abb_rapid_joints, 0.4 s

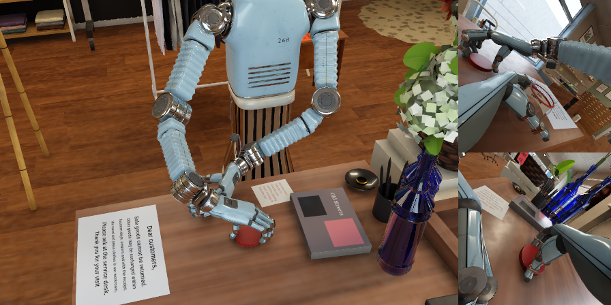R joints 36 38 -23 54 95 -69 -87, 551 -200 18, 9 -1 -100, 24 97 1, 71, tips 16 45 128, 25 132 127, 6 133 127, -11 126 122, -27 129 106. L joints 46 2 -95 68 -66 -36 -155, 381 -323 53, -24 -95 -19, -97 24 1, 108, tips 16 -26 128, 25 -152 127, 7 -152 127, -11 -153 122, -27 -152 106. Torso joints 612. Camera 1380 -442 988, -77 18 -62, 24 97 -2
T_ROB_R: MoveAbsJ [36.0,37.8,-23.2,54.1,95.2,-68.9,-87.5], vmax, fine, tool0;
T_ROB_R: g_MoveTo 71.4;
T_ROB_R: Set_thumb [15.5,44.5,127.7];
T_ROB_R: Set_index [25.2,131.8,127.0];
T_ROB_R: Set_middle [6.0,133.0,127.4];
T_ROB_R: Set_ring [-11.3,125.5,122.5];
T_ROB_R: Set_little [-27.3,129.1,106.0];
T_ROB_L: MoveAbsJ [45.7,1.6,-95.0,67.9,-65.7,-35.9,-155.2], vmax, fine, tool0;
T_ROB_L: g_MoveTo 108.0;
T_ROB_L: Set_thumb [16.4,-25.7,127.6];
T_ROB_L: Set_index [25.1,-152.0,127.2];
T_ROB_L: Set_middle [6.7,-152.5,127.3];
T_ROB_L: Set_ring [-11.5,-152.9,122.3];
T_ROB_L: Set_little [-27.3,-152.4,105.6];
Set_torso [612.2];

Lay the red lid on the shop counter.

T_ROB_R: MoveAbsJ [35.8,37.7,-23.1,54.0,95.2,-68.8,-87.8], vmax, fine, tool0;
T_ROB_R: g_MoveTo 97.6;
T_ROB_R: Set_thumb [16.1,33.0,126.7];
T_ROB_R: Set_index [24.6,149.1,127.2];
T_ROB_R: Set_middle [6.1,145.2,127.5];
T_ROB_R: Set_ring [-11.9,145.4,122.6];
T_ROB_R: Set_little [-26.3,144.0,107.0];
T_ROB_L: Set_thumb [16.2,-25.1,126.9];
T_ROB_L: Set_index [25.0,-152.3,127.1];
T_ROB_L: Set_middle [6.6,-152.7,127.2];
T_ROB_L: Set_ring [-11.4,-153.3,122.2];
T_ROB_L: Set_little [-27.2,-153.8,104.5];
